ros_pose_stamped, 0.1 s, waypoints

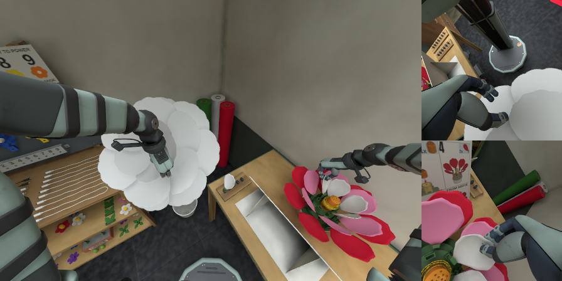R 466 -475 288, -19 -16 -97, 75 61 -25, 0, tips 13 32 104, 20 43 105, 5 41 105, -9 37 46. L 421 193 397, 39 32 -86, 62 60 51, 31, tips 13 -18 104, 20 -61 106, 5 -61 105, -8 -34 55. Base. Camera 136 1 826, 71 2 -71, 3 -100 0
right_pose: {position: {x: 0.4665, y: -0.4752, z: 0.2882}, orientation: {x: -0.424, y: -0.897, z: 0.115, w: 0.052}}
right_gripper: {position: 0.0000}
right_thumb: {thumb_x: 0.0131, thumb_y: 0.0323, thumb_z: 0.1040}
right_index: {index_x: 0.0197, index_y: 0.0430, index_z: 0.1053}
right_middle: {middle_x: 0.0051, middle_y: 0.0413, middle_z: 0.1054}
right_ring: {ring_x: -0.0091, ring_y: 0.0366, ring_z: 0.0464}
left_pose: {position: {x: 0.4211, y: 0.1934, z: 0.3975}, orientation: {x: 0.383, y: 0.885, z: 0.235, w: 0.121}}
left_gripper: {position: 0.0307}
left_thumb: {thumb_x: 0.0127, thumb_y: -0.0177, thumb_z: 0.1045}
left_index: {index_x: 0.0198, index_y: -0.0613, index_z: 0.1055}
left_middle: {middle_x: 0.0054, middle_y: -0.0608, middle_z: 0.1054}
left_ring: {ring_x: -0.0084, ring_y: -0.0339, ring_z: 0.0553}
base: {forward: 0.0000, left: 0.0000, turn_left: 0.000}

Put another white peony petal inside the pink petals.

right_pose: {position: {x: 0.4650, y: -0.4765, z: 0.2830}, orientation: {x: -0.405, y: -0.908, z: 0.102, w: 0.042}}
right_thumb: {thumb_x: 0.0123, thumb_y: 0.0419, thumb_z: 0.1008}
right_index: {index_x: 0.0187, index_y: 0.0388, index_z: 0.1038}
right_middle: {middle_x: 0.0045, middle_y: 0.0353, middle_z: 0.1022}
right_ring: {ring_x: -0.0091, ring_y: 0.0366, ring_z: 0.0463}
left_pose: {position: {x: 0.4205, y: 0.1927, z: 0.3978}, orientation: {x: 0.383, y: 0.885, z: 0.235, w: 0.121}}
left_gripper: {position: 0.0312}
left_thumb: {thumb_x: 0.0127, thumb_y: -0.0170, thumb_z: 0.1045}
left_middle: {middle_x: 0.0053, middle_y: -0.0608, middle_z: 0.1056}
left_ring: {ring_x: -0.0085, ring_y: -0.0339, ring_z: 0.0550}
base: {forward: -0.0008, left: -0.0005, turn_left: 0.000}
